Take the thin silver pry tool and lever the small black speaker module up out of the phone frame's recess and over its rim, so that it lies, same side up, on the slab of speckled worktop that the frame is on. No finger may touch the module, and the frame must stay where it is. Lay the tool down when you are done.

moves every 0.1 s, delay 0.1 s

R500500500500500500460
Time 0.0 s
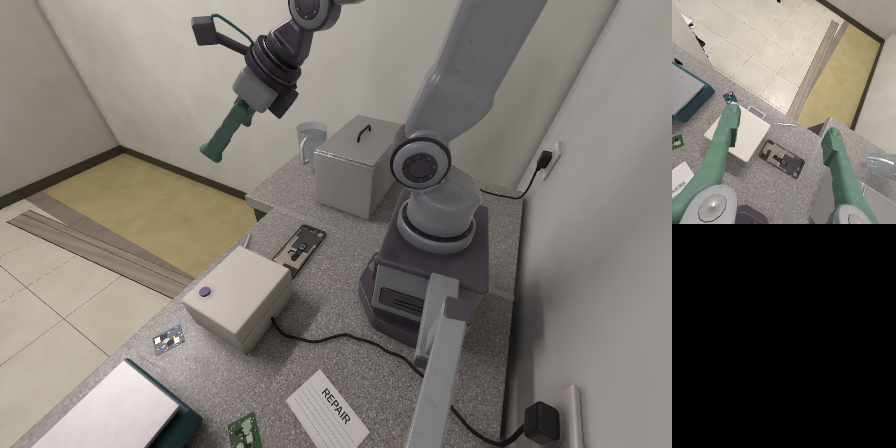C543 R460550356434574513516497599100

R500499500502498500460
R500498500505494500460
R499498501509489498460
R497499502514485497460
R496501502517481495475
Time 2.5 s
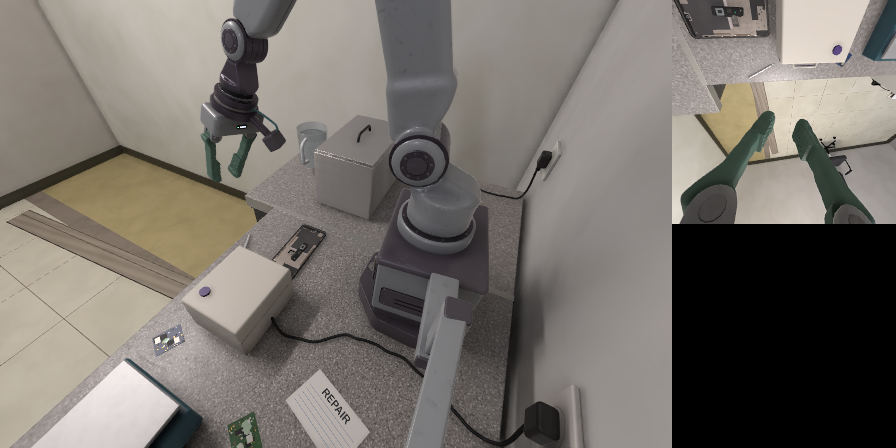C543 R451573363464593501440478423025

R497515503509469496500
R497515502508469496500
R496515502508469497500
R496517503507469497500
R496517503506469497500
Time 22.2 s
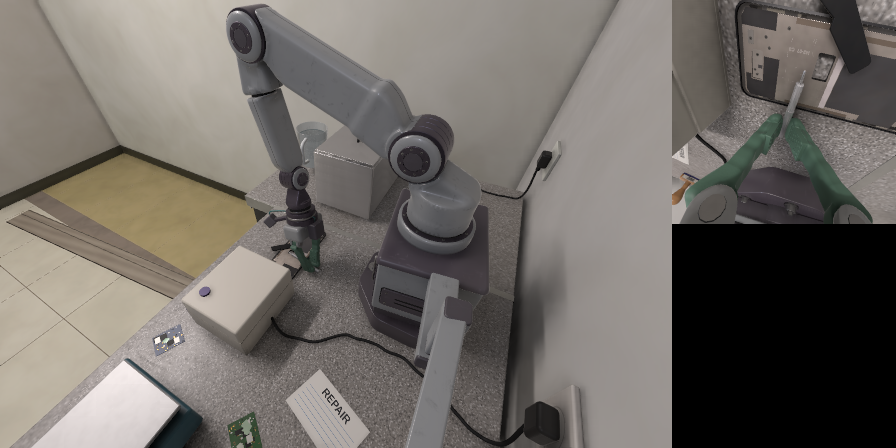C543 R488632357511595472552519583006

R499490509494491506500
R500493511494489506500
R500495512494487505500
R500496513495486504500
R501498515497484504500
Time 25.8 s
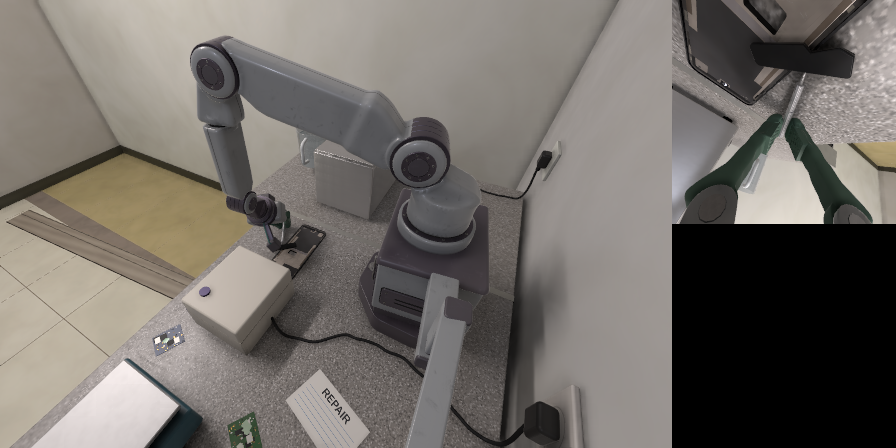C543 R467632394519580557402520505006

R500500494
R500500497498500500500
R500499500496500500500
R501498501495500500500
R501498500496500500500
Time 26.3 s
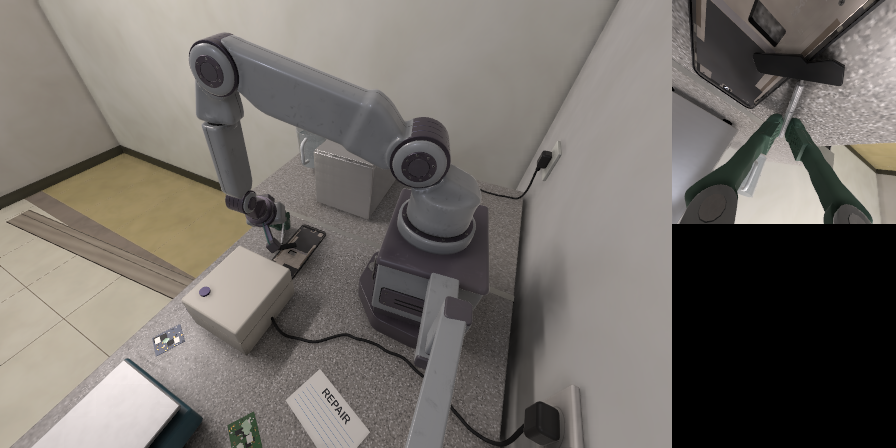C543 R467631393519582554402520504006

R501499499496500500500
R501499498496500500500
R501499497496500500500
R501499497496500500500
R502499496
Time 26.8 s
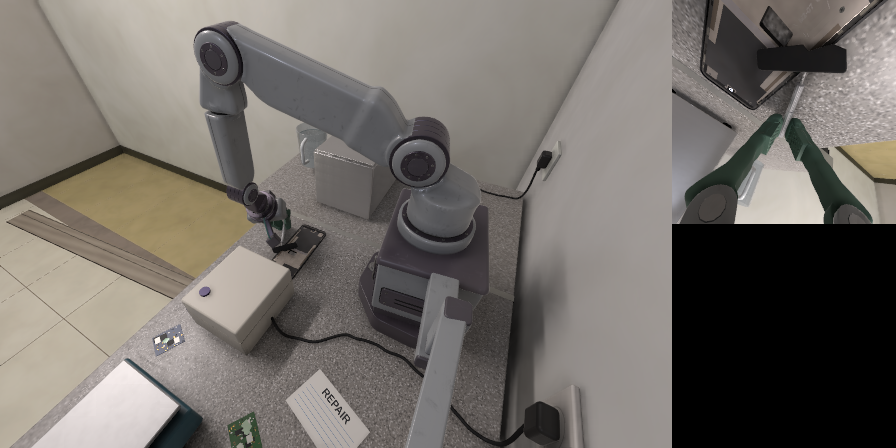C543 R468631392519586547402520502006

R502500495499500500500
R501501495499500500500
R501501495
R501501495
R501500496
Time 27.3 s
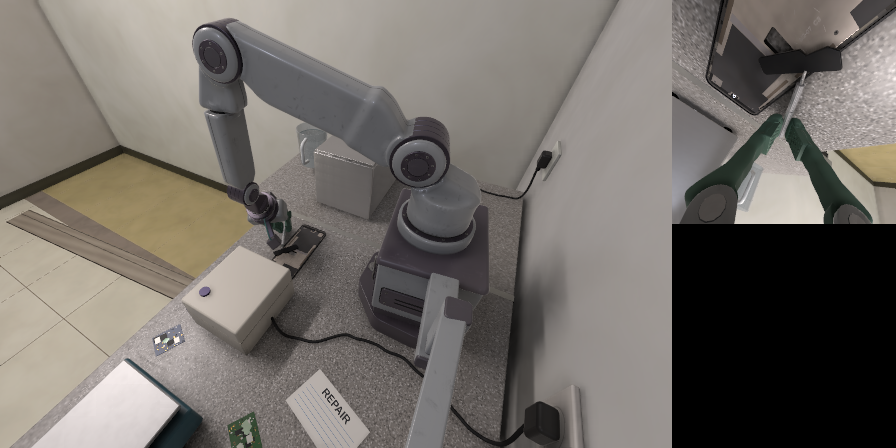C543 R468631389519587546402520502006

R501499497
hold
hold
hold
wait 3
R503499502500504500500
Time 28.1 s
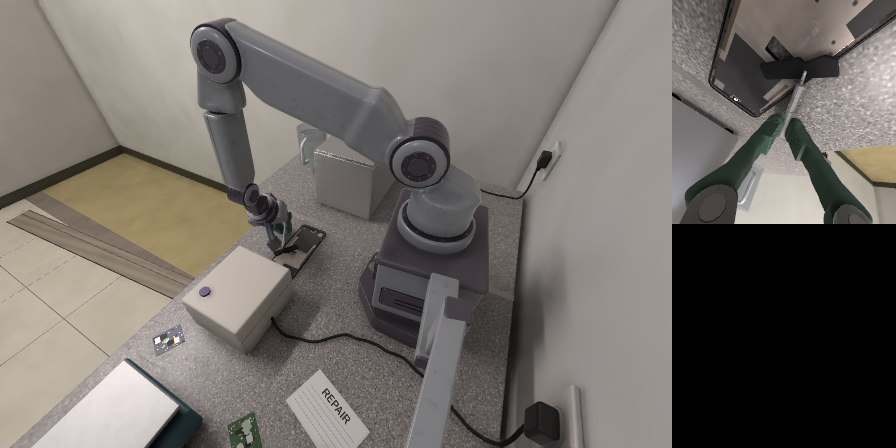C543 R469631388519587546402520502006

R507498505500509499500
R511498506500514499500
R513498505501519499500
R514498503502523498500
R514498499502525497500
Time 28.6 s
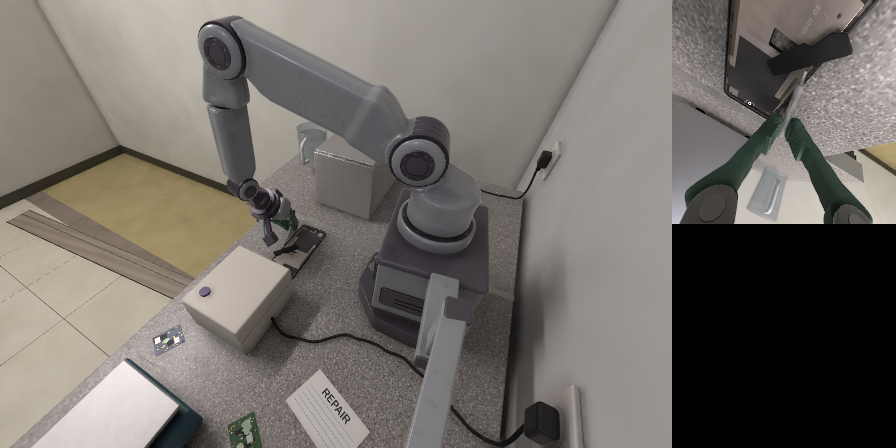C543 R474630391531586540406522527006

R513498496502526497500
R512498494502526496500
R511497492503525495500
R510496490504525494500
R508496489504525493500
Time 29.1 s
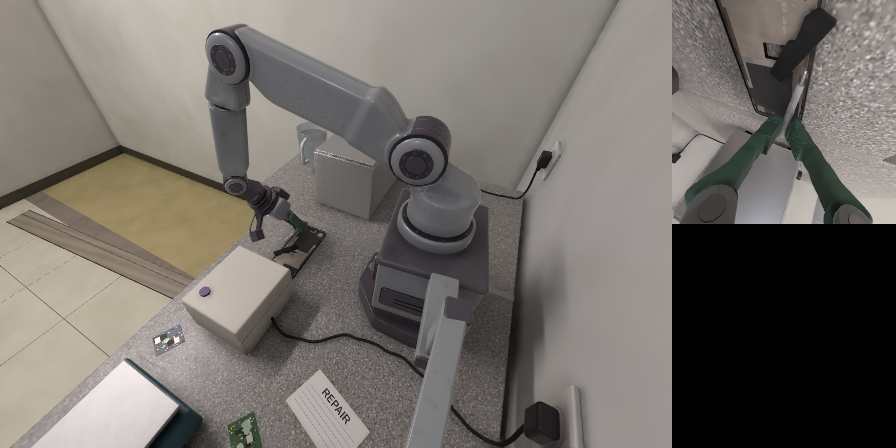C543 R481628388554581523432525569006

R506495488504525492500
R504495487504524491500
R503495486503524490500
R501494485503523489500
R498493485502523488500
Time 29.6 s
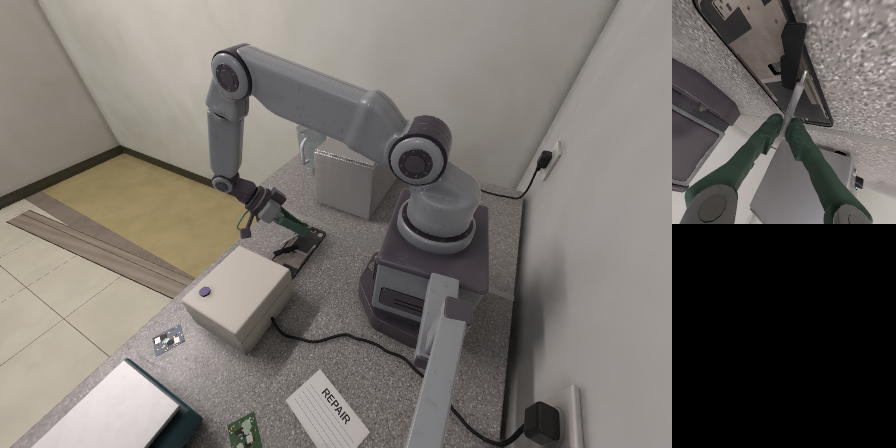C543 R483625381572569499476527593006

R496494485501522486500
R495494485501521486500
R493495485500519487500
R493496486499516489500
R494497490499511492500
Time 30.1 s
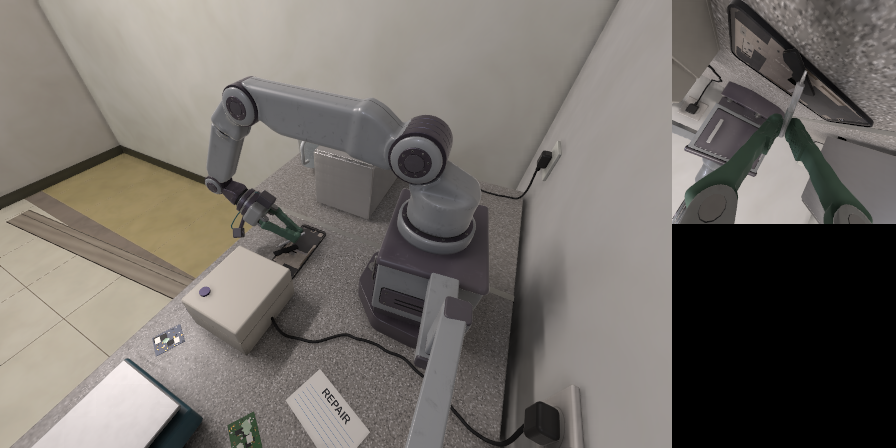C543 R480622372581550470520525595006

R496498493499507495500
R498500496
R499500499500501499500
R499500500
hold
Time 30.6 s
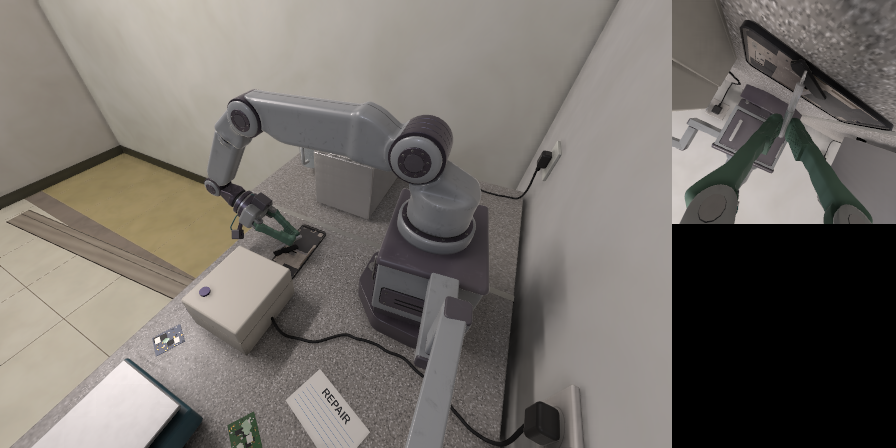C543 R479621370581544462530524592006

hold
R499501501
R498501502501500499500
R499502501
R500503500
R502502499
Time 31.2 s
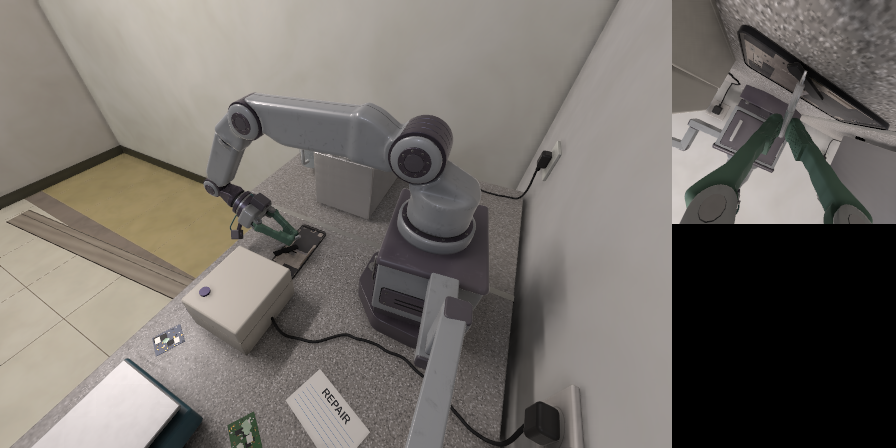C543 R478622370581544462531523592006

R504501498
R505500497
R506500496
R505500495
R505500495
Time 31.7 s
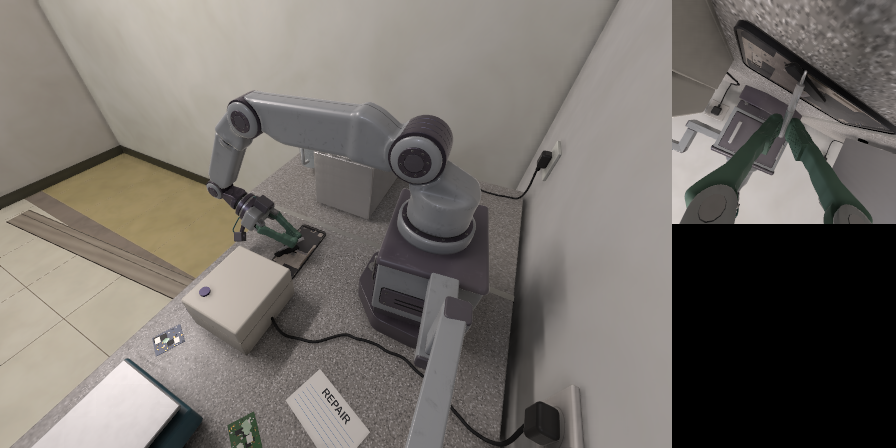C543 R480623369581544462531523592006

R505501495
R505501496
R505500496
R505500497
R504500498
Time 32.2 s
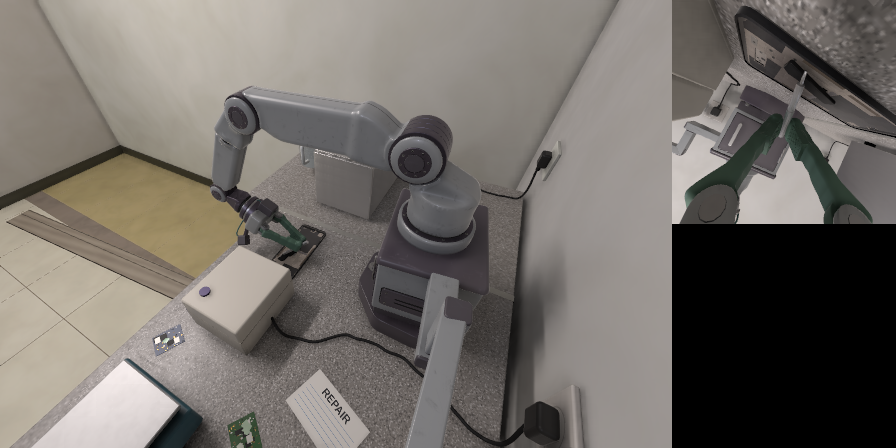C543 R483623366581544462531523592006

R503499498
hold
R500498500
hold
hold
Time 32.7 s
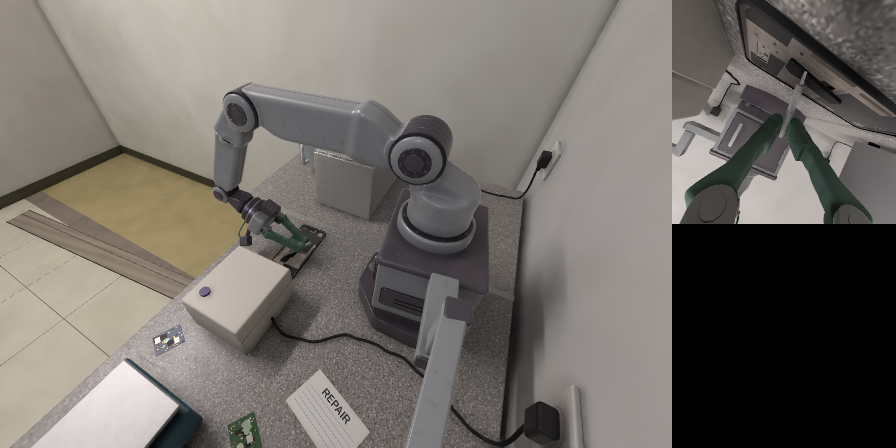C543 R484622365581544462530523592006

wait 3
R502498499500502501500
R504497499501504502500
R506499498501506503500
R509501497501509504500
R511502497501510505500
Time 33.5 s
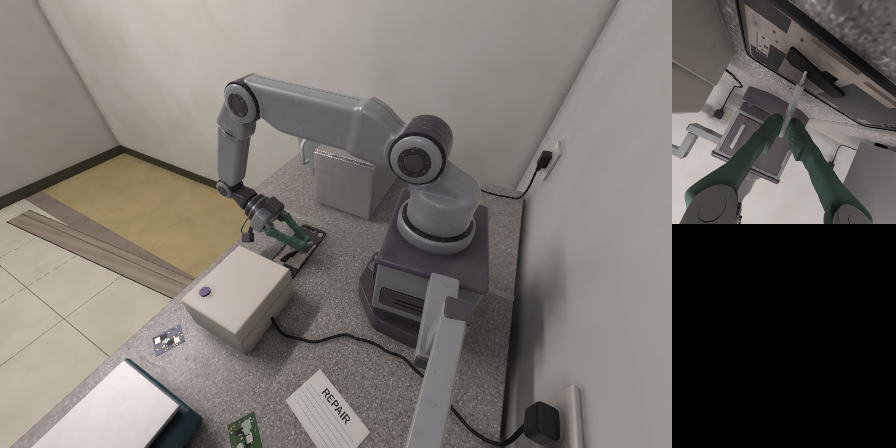C543 R487622364577547457536523590006

R511503496502511505500
R511503496502511505500
R511503496502511505500
R509503496503510504500
R507503497503508504500
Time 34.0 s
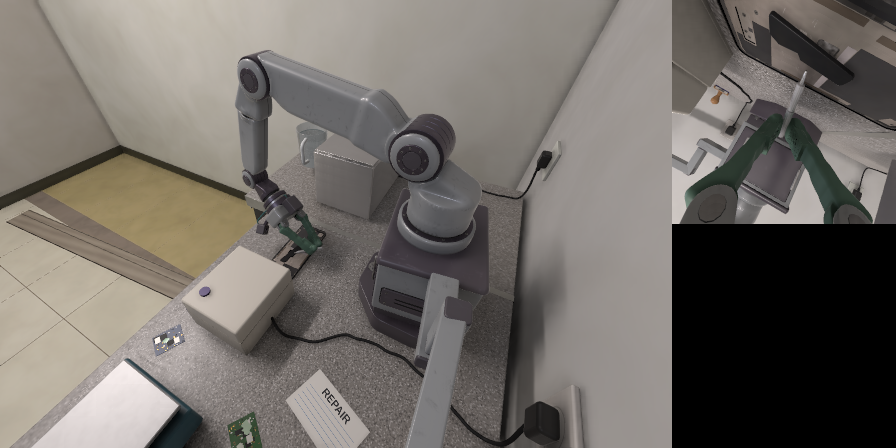C543 R493623362561556444552525582006

R505502498501506503500
R504501499500504502500
hold
hold
hold
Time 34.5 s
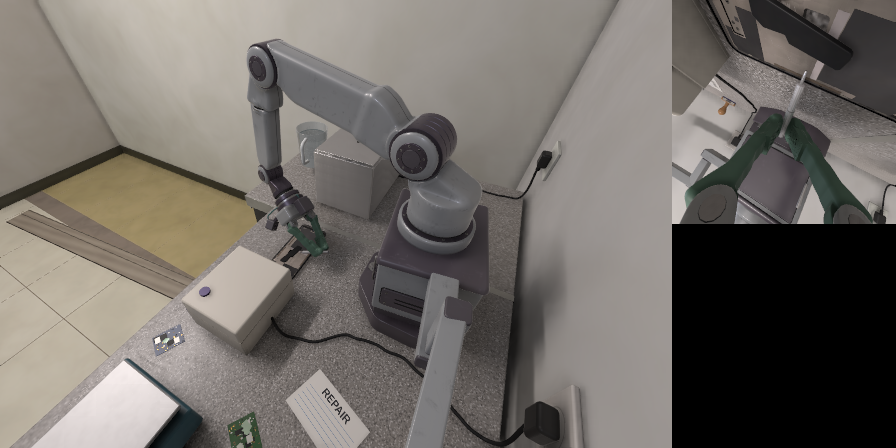C543 R495624361554559440558525578006

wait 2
R498501498
R496502496
R494503496
R492503496
R492502499
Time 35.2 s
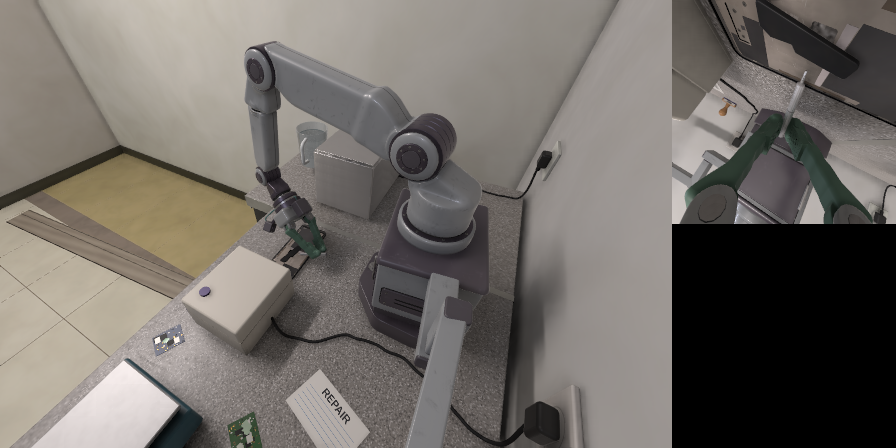C543 R493625360555559440557525578006

R494501503
R495501505
R496500506
R497501506
R497502505
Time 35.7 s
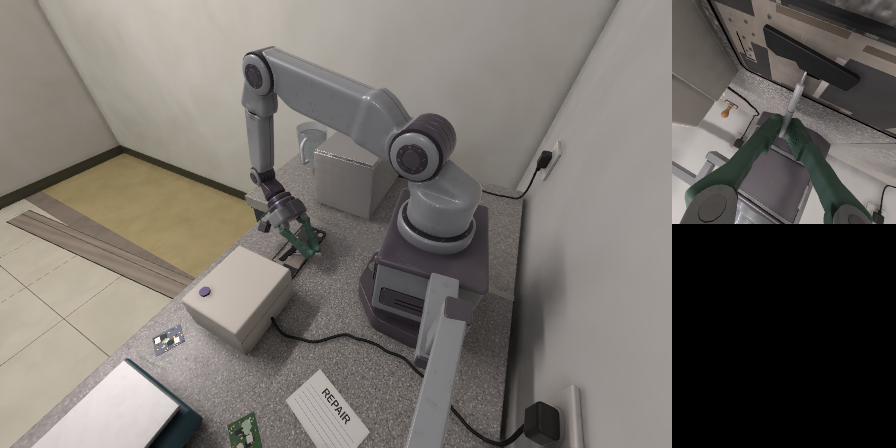C543 R490626362555559440558525578006

R496502503
R496503502
R497502501
R498501501
hold
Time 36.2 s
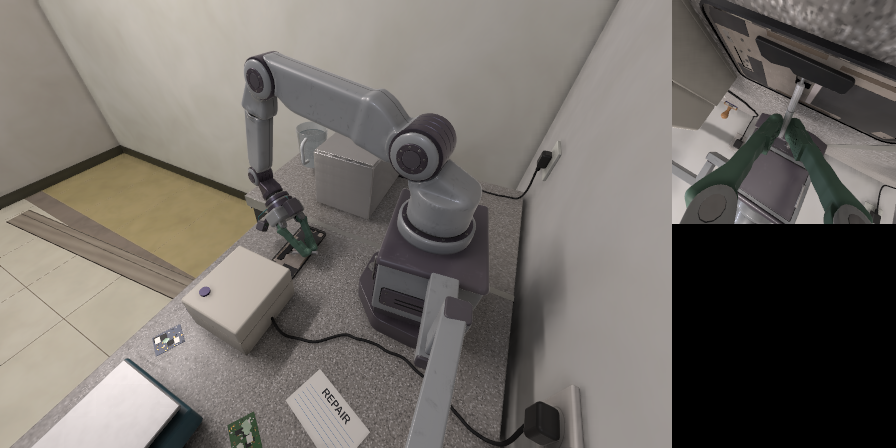C543 R488627363555559440558525578006

hold
hold
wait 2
R500504500502500505500
R501507499505500510500
R502508499507500513500
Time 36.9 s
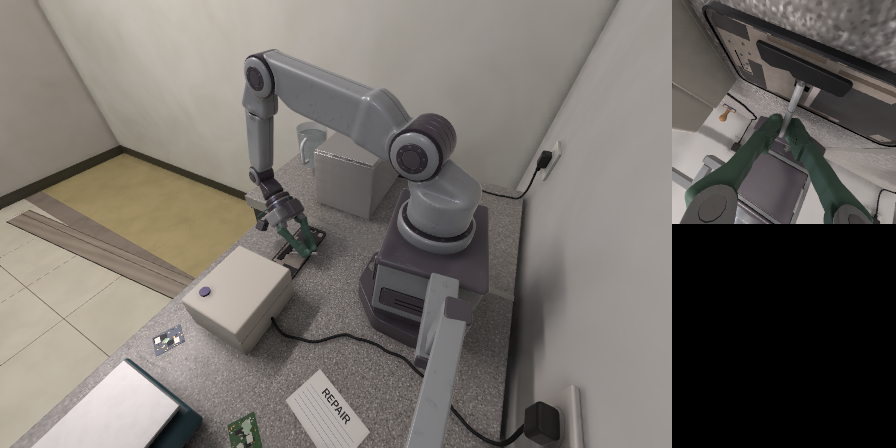C543 R488628363551563442556527578006

R502507499507500514500
R501505500506500512500
R501503501505500509500
R500501500503500505500
hold
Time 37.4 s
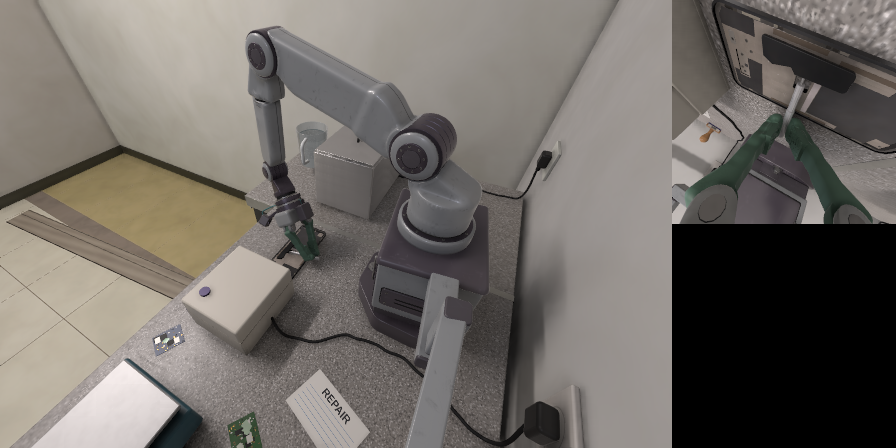C543 R489631363536578449550529581006

hold
hold
hold
hold
R499500501
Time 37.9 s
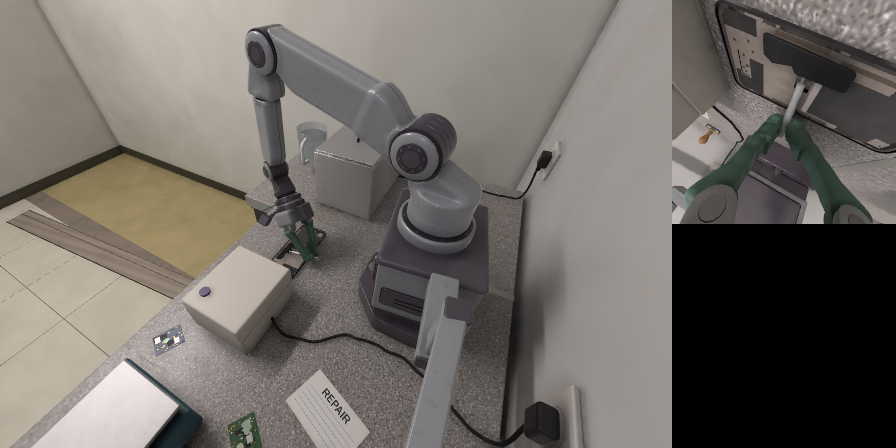C543 R489631363536579450550529581006

R498499501
R497499502
R496499502
R496499502
R496499502
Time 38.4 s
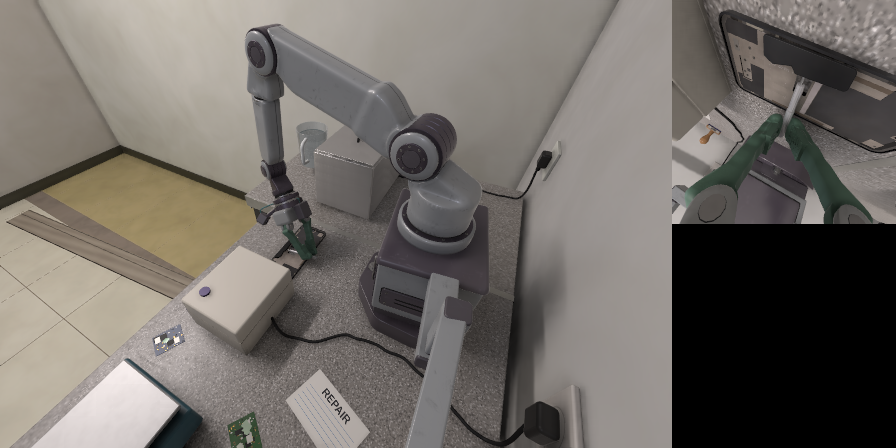C543 R487631364536579450550529581006

R497498501
R498497501
R498497501
hold
hold
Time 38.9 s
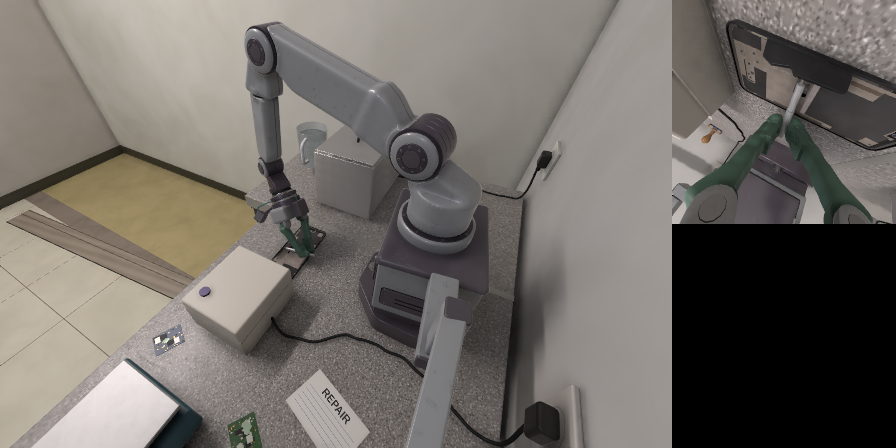C543 R486629364536579450550529581006

hold
hold
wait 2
R499499500
R498498500
R497498501
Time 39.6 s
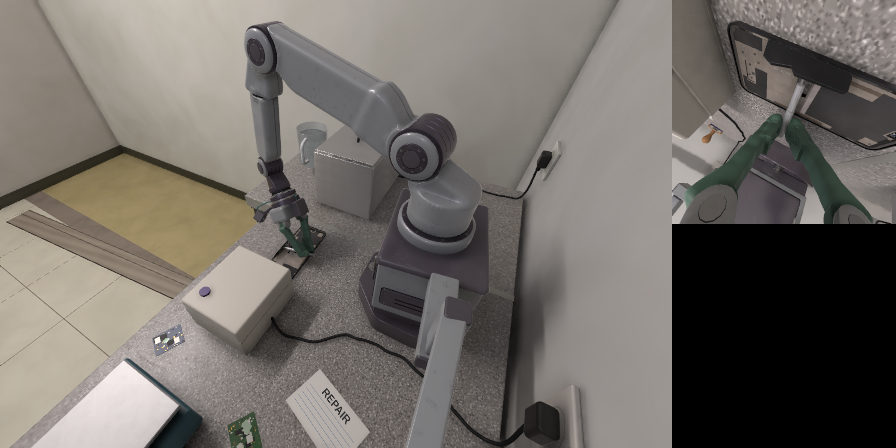C543 R486629364536579450550529581006

R497499502
R497499502
R497499502
R496499502
R497500501
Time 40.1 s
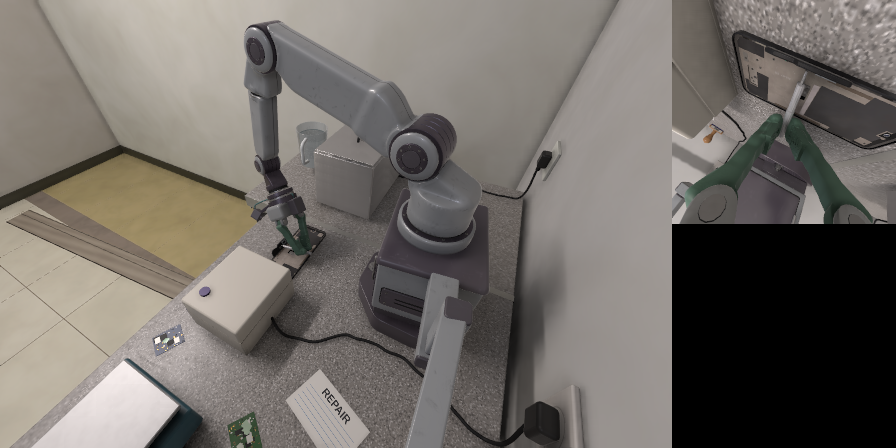C543 R484628365536579450550529581006

R498500500
hold
hold
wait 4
R502498499499502500500
R504496497498504500500
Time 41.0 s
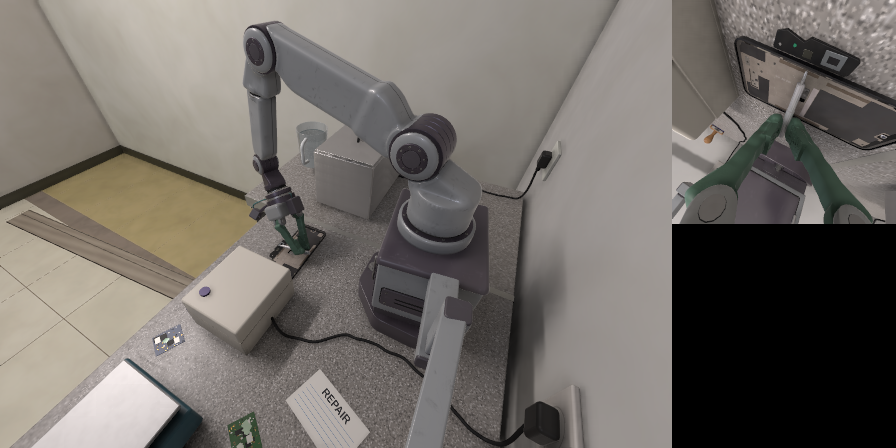C543 R483628365536579450550529581006

R506494494498506502500
R509492491497510503500
R511492489497514503500
R512494488498517504500
R512497488501517504500
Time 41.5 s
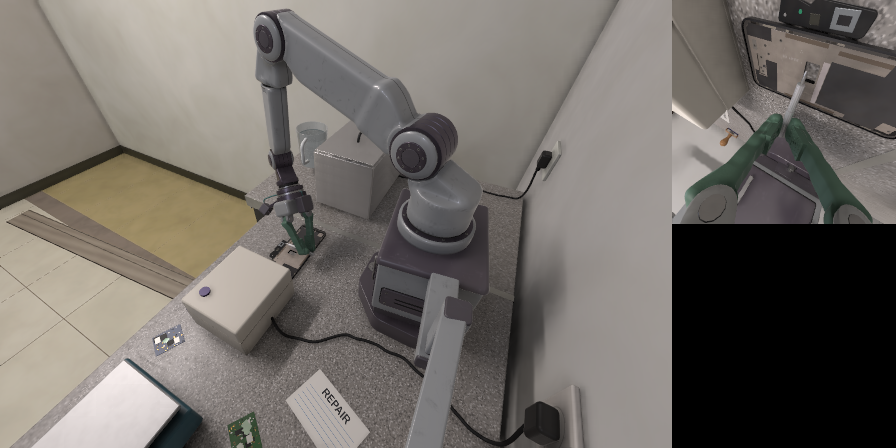C543 R487625361524577441561535571006

R511499489504516502500
R511501491506513500500
R511503493509509498500
R513505495511504496500
R515506497512501494500
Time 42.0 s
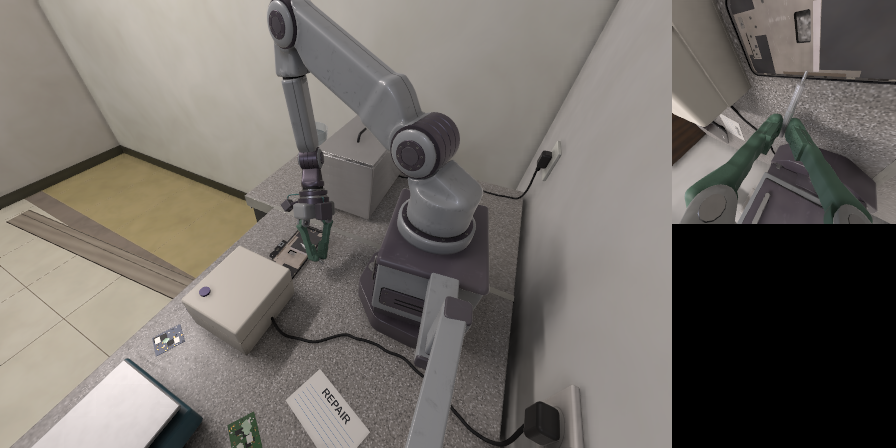C543 R493625355505583444577532555006

R517509498513498493500
R518511499513495491500
R517514500510494490500
R513516501507495492500
R507513501505497495500
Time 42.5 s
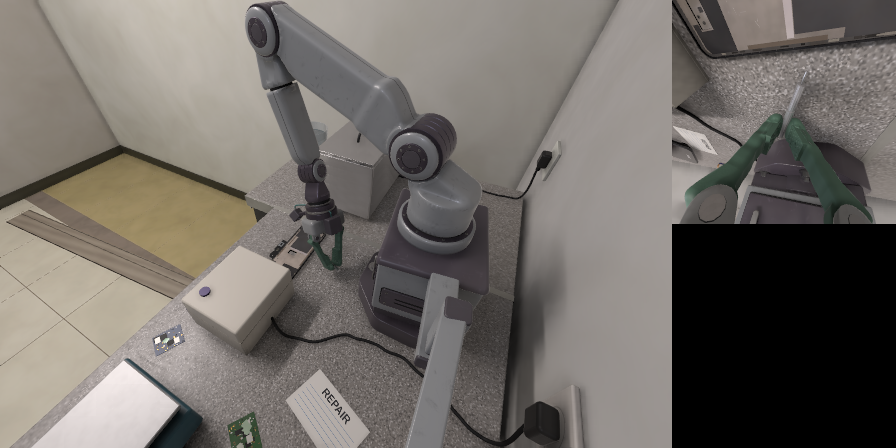C543 R502630354520591465577507564006

R503508500503498497500
R500505500
R500503500
R500501500500500500500
hold
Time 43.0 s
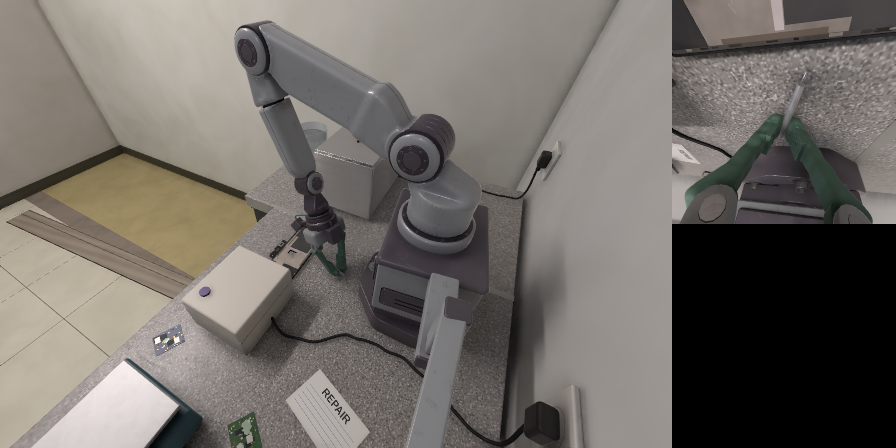C543 R504635355526592470575500566006

hold
R500500500
hold
hold
hold
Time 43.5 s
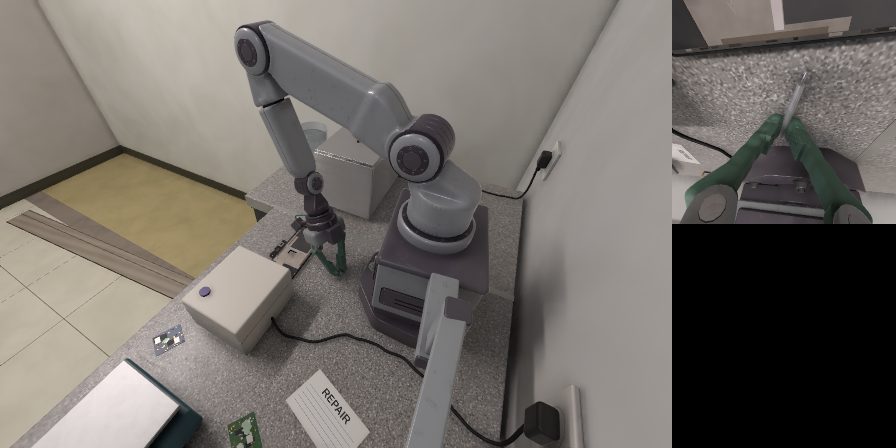C543 R504635355527592470575500566006

R500500500500500500524
hold
hold
R498502498
hold
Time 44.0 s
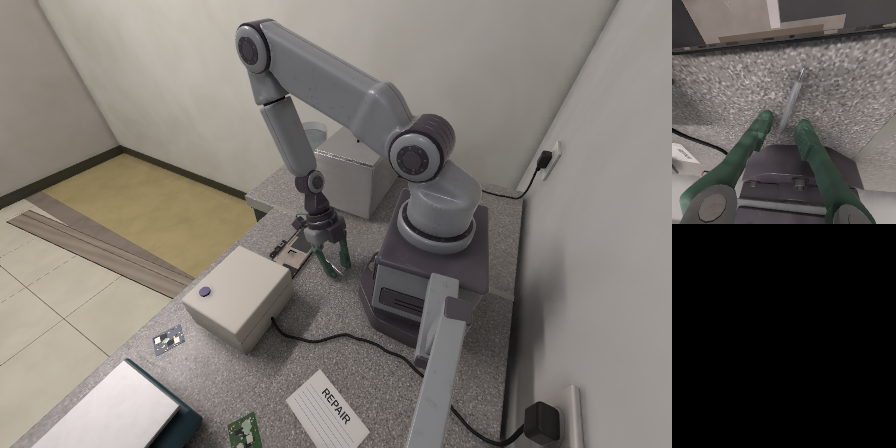C543 R505634355527592471575499566029

hold
R498502499
R498501499
R498498499
R497491500501500502500
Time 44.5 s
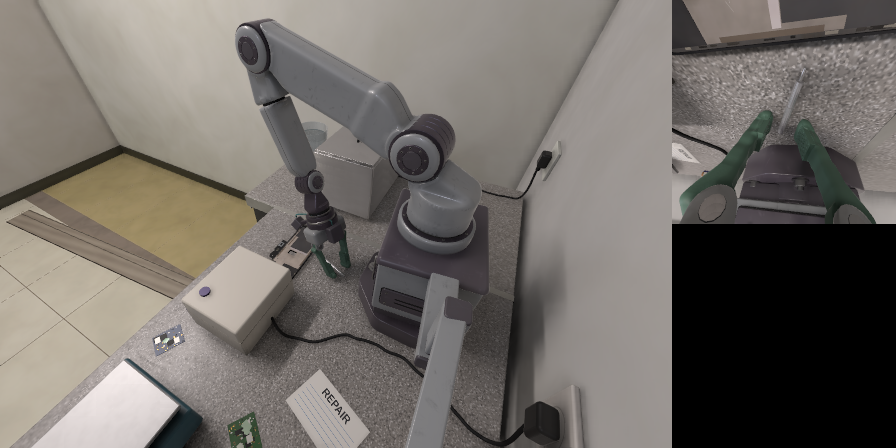C543 R504634355526592471575500566030

R497483501502500503500
R489475505504499506500
R480469510506499510500
R469468515507499514500
R461469519509498516500
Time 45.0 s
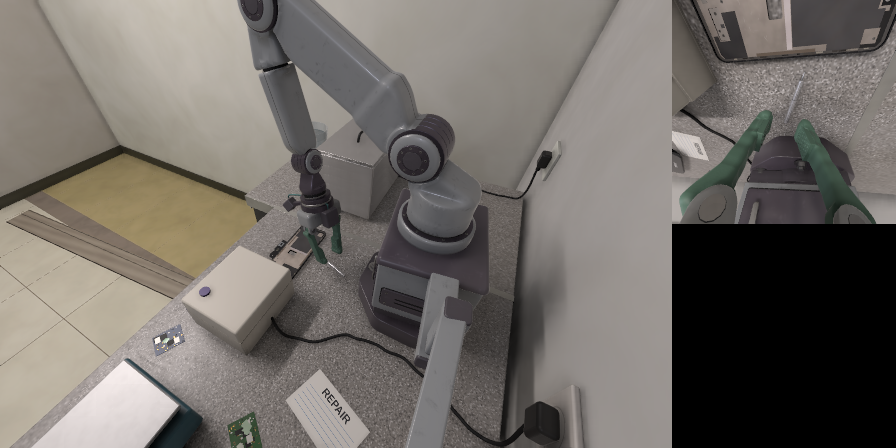C543 R498622358515596478574504567030

R466475516508498513500
R477483511505499509500
R487490506502500505500
R495496502501500503500
hold
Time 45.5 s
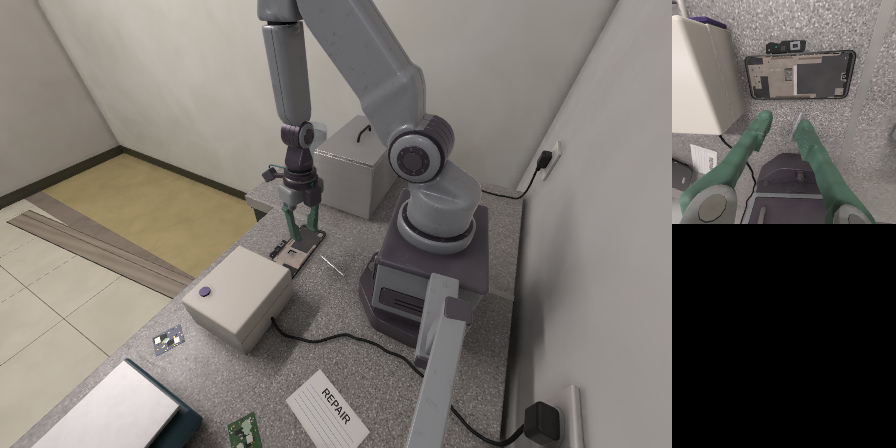C543 R485612364497599488571510569030

R500500500
hold
hold
hold
hold
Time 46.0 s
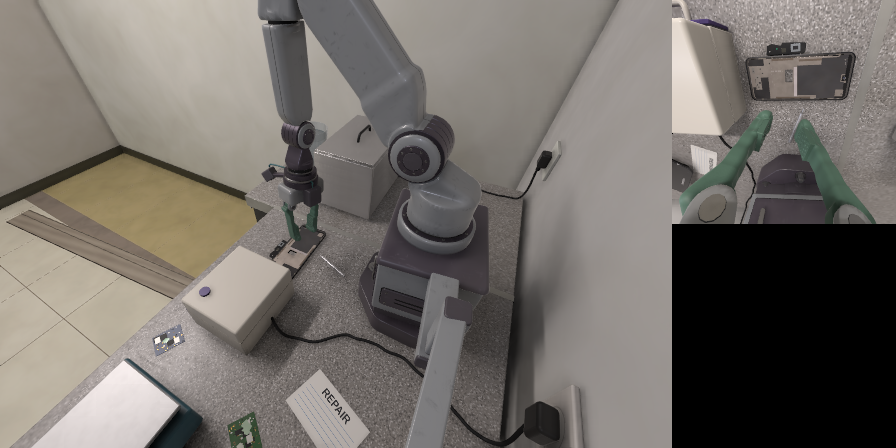C543 R485612364497599488571510570030

hold
hold
hold
hold
hold
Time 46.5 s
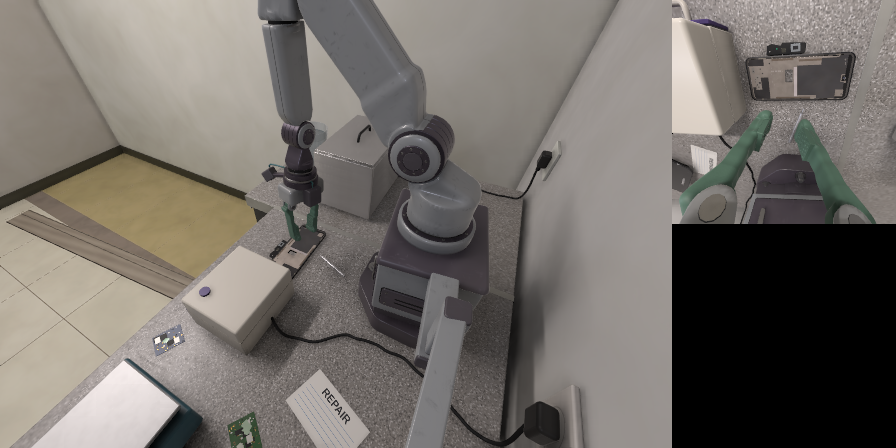C543 R485612364497599488571510570030

done
